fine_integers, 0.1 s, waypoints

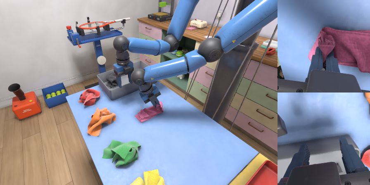R 532 -234 128, 0 0 -100, 100 0 0, 60. L 431 -71 31, -42 13 -90, 86 -26 -44, 9. Base. Camera 850 402 607, -42 -66 -62, -83 56 -3
53215,-23371,12777,22226,22178,-63,5983,43138,-7140,3076,-22132,-16375,3713,858,0,0,0

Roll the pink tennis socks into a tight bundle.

53172,-23363,12821,22237,22202,-1,5983,43071,-7114,3071,-22103,-16374,3716,445,49,32,-7
